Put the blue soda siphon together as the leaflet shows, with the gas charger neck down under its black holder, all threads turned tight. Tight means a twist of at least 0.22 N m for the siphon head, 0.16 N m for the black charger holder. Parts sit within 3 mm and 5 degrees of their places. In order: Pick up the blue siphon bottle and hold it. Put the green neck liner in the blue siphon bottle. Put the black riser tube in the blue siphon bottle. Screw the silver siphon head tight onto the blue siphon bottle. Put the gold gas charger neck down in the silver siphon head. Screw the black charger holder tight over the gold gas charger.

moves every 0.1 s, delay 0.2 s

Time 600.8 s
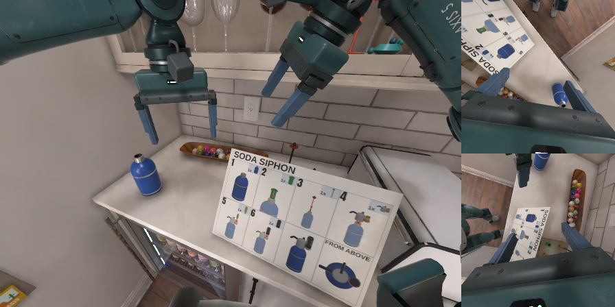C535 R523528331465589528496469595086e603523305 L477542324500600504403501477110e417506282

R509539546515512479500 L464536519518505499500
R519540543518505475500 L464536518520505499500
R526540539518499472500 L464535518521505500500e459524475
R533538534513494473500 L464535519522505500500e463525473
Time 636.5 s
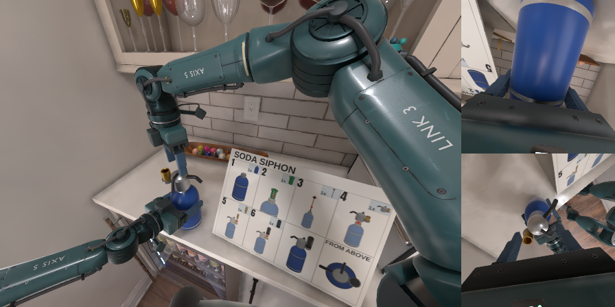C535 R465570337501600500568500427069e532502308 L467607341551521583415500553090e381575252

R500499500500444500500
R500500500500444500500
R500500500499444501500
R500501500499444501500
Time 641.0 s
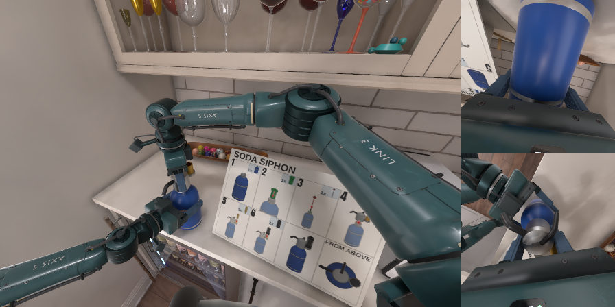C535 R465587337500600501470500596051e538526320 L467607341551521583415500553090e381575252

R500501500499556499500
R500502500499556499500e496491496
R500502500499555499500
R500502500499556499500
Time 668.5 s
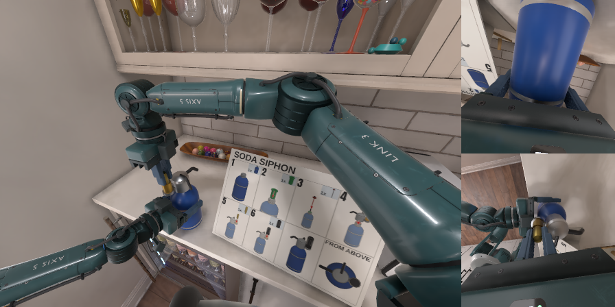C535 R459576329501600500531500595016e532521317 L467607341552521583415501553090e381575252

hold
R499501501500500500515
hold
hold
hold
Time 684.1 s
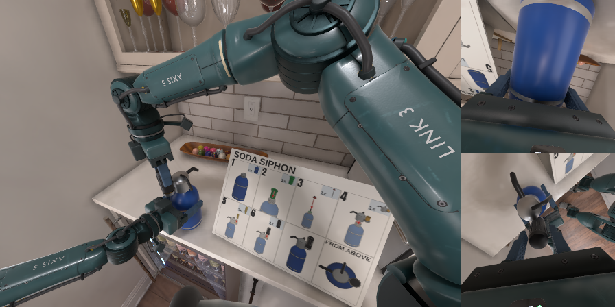C535 R458574329501600501564500423045e526500303 L467607341552521583415500553090e381575252

R500500499499454500500
R500500500499447500500
R500500501500445500500
R500500500500444500500
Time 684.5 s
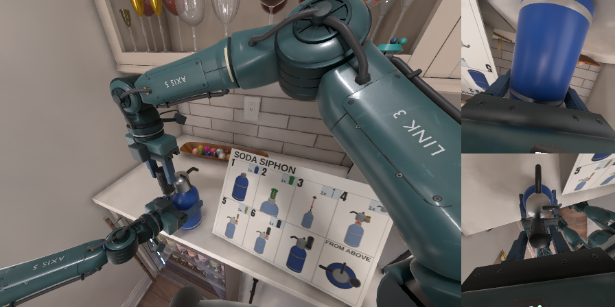C535 R458574328501600501594499466045e527503305 L467607341552521583415500553090e381575252

R500500500500443500500
R500500500500444500500
R500500500500444500500
R500500499499444500500
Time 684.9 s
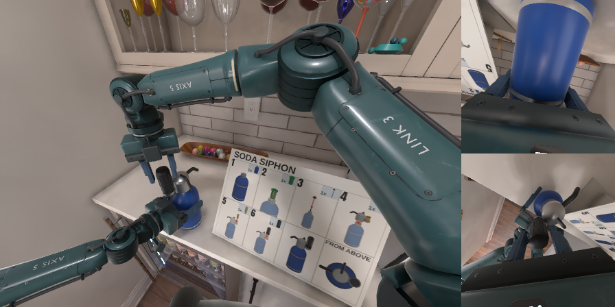C535 R458574329501600501589498545045e529508310 L467607341552521583415500553090e381575252

R500500500499444500500e502508505
R500500500500444500500
R500500500500444500500
R500500500500443500500
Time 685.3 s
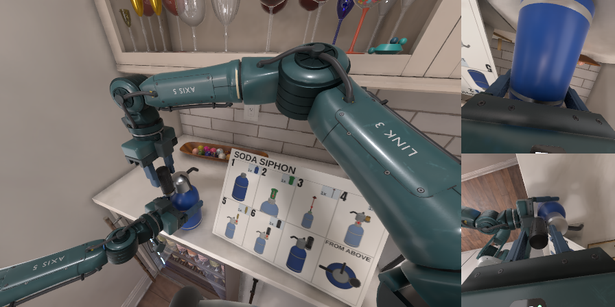C535 R458574329501600501529499596045e530512312 L467607341552521583415500553090e381575252

R500500501500443500500
R500500500499444500500
R500500500499444500500
R500500500500444500500e501505502
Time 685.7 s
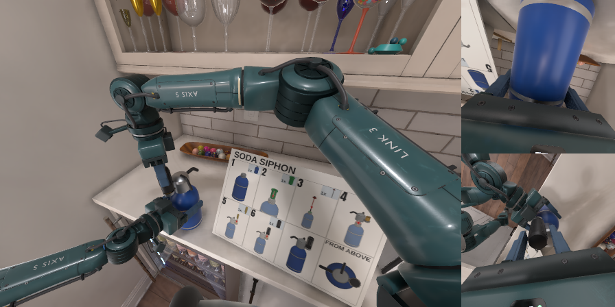C535 R458574329501600501449499586045e531516315 L467607341552521583415500553090e381575252

R500500500500444500500
R500500500500444500500
R500500500500444500500
R500500500500445500500
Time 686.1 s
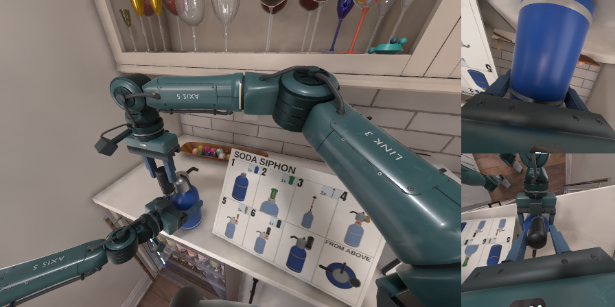C535 R458574329501600501403501522045e532519316 L467607341551521583415500553090e381575252

R500500500500448500500
R500500500500460499500
R500500500500473499477
R500500499500486500500
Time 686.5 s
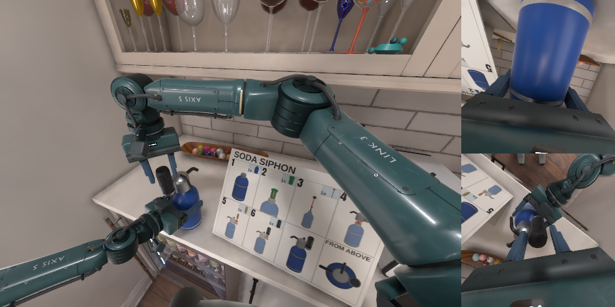C535 R458574329501600501414501449045e532523317 L467607341551521583415500553090e381575252

R500500500
hold
hold
hold
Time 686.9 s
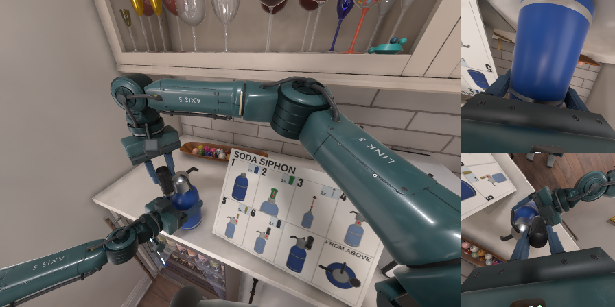C535 R458574329501600501425502434033e532524317 L467607341551521583415500553090e381575252

R500500500500502500500
R500500500500508500500
R500500500500518500500
R500500500500533500500e500493498
R499500500500546500500
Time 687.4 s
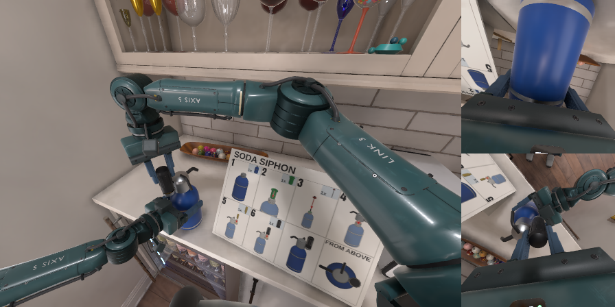C535 R458574329501600501422502438032e532524317 L467607341552521583415500553090e381575252

R499500500500553500500
R499500500500556500500
R500501500500556500500
R500501499501557500500
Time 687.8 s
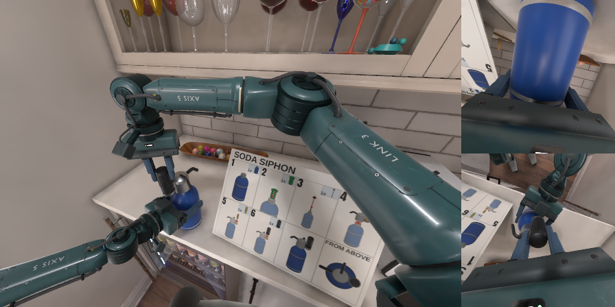C535 R458574329502600501400502493032e531521317 L467607341552521583415500553090e381575252

R500501499501556500500e500490496
R499501500500556500500
R499501500500556500500
R499501500501557500500
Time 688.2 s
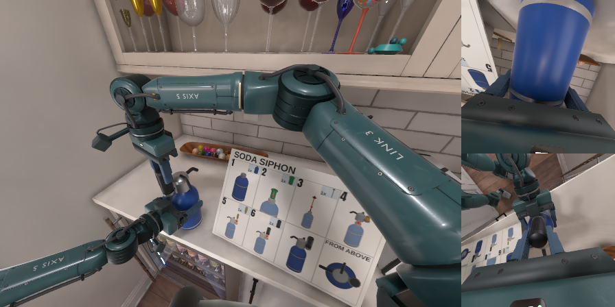C535 R458574329501600501427500568032e531518315 L467607341552520583415500553090e381575252

R500501500501557500500
R500501500501556500500e498489494
R499501500501556500500
R499501500501556500500
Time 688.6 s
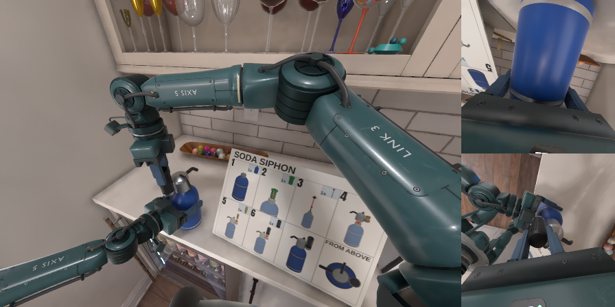C535 R458574329501600501500499600032e531515314 L467607341552520583415501553090e381575252

R499501500501556500500
R500501501501556500500
R500501501501556500500
R500501501500556499500e494488491
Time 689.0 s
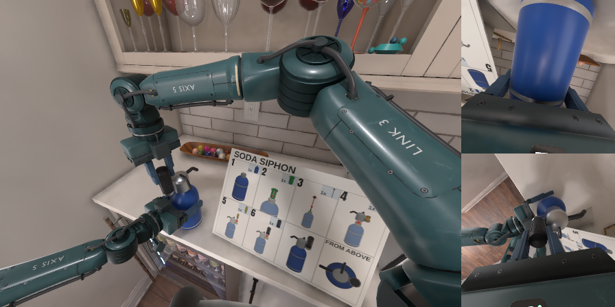C535 R458573328501600501573499568032e530510311 L467607341552521583415501553090e381575252

R499502500501556499500
R500502500501557499500
R500502500500555499500
R500502501500552499500
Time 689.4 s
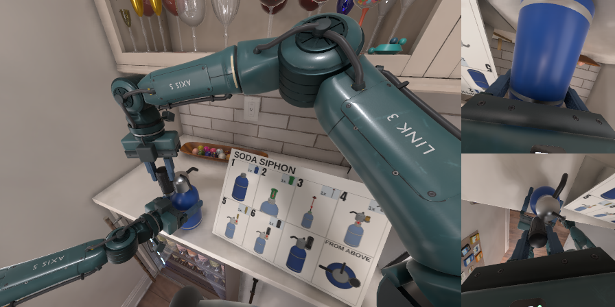C535 R458574329501600501600499494032e529506308 L467607341552521583415501553090e381575252

R500502500500540499500
R500502500500527499500
R501502500500513499500
R500502500500504499500
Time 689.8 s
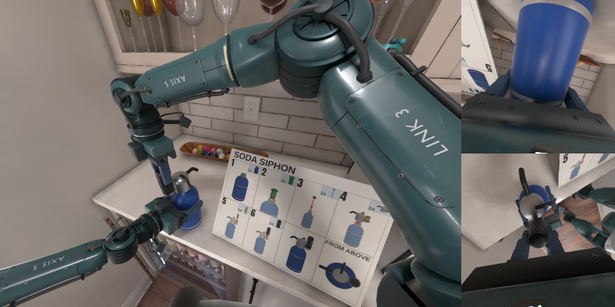C535 R458574329501600501571500430032e527502305 L467607341552521583415500553090e381575252

hold
hold
R501502500500500499512
hold
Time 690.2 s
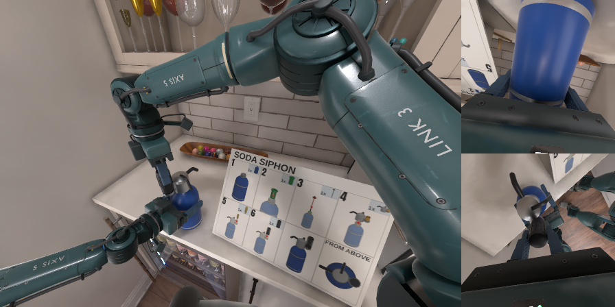C535 R458574329501600501562501421032e526501304 L467607341552521583415500553090e381575252

hold
hold
R500499500500495500500
R499500500500487500500
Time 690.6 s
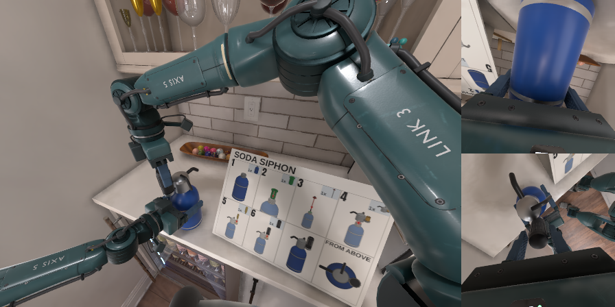C535 R458574329501600501562500421044e526501304 L467607341552521583415500553090e381575252

R500500500500474500500
R500500500499460500500
R500500500499450500500
R500500500500446500500e504509508
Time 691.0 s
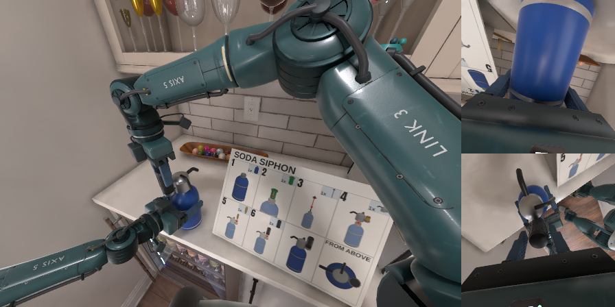C535 R458574329501600501576500435044e527502305 L467607341552521583415500553090e381575252

R500500500500444500500
R500499500499444500500
R500499500499444500500
R500500500500444500500
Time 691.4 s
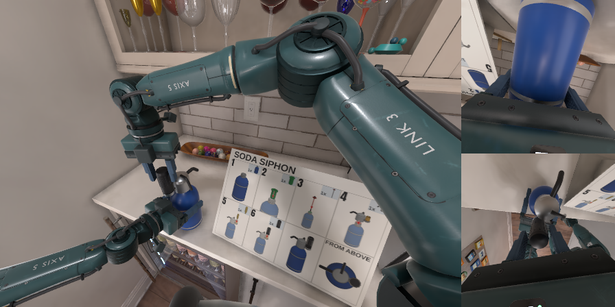C535 R458574328501600501600498505044e529507309 L467607341552521583415500553090e381575252

R500501500500444500500e503508505
R500500500499444500500
R500500500499444500500
R500500500500444500500
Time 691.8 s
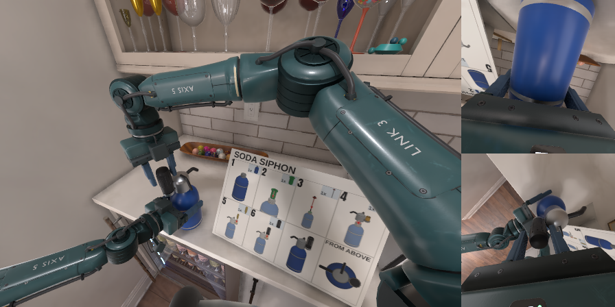C535 R458574329501600501564498577044e530511312 L467607341552521583415500553090e381575252

R500500500500444500500
R500500500500444500500
R500500500499444500500
R500500500499444500500e501506503
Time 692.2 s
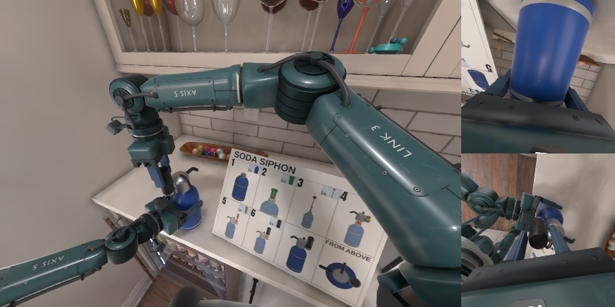C535 R458574328501600501488499599044e531515314 L467607341552521583415500553090e381575252

R500500500500443500500
R500500500500443500500
R500500500499444500500
R500500501499444500500 L500500500
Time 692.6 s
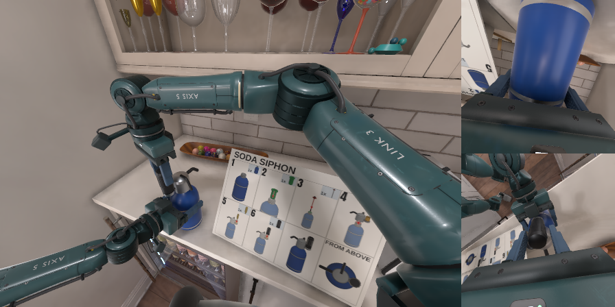C535 R458574328501600501419500559044e531519316 L467607341552521583415500553090e381575252

R500500500500444500500
R500500500500445500500
R500500500500453500500
R500500500500467500500
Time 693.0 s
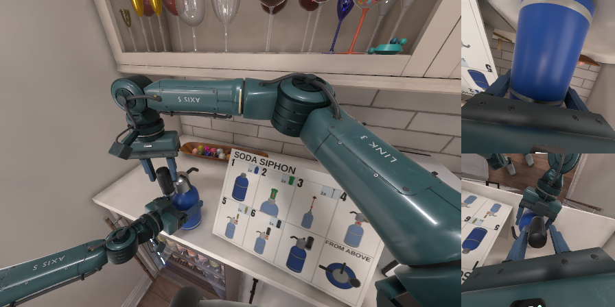C535 R458574329501600501402501482044e532522317 L467607341552521583415500553090e381575252

R499500500500481500477
R500500500500492500500
hold
R500500499500500500500
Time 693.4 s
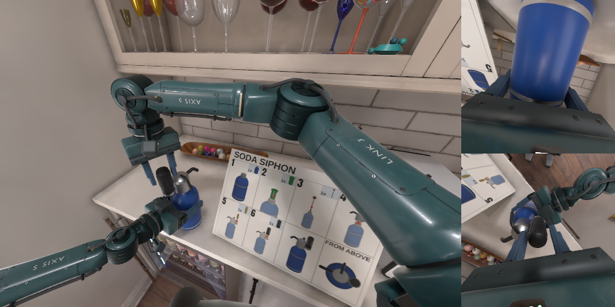C535 R458574329501600501423501436043e532524318 L467607341552521583415500553090e381575252

hold
hold
R500500500500505500500e499497499
R500500500500512500500e499494498
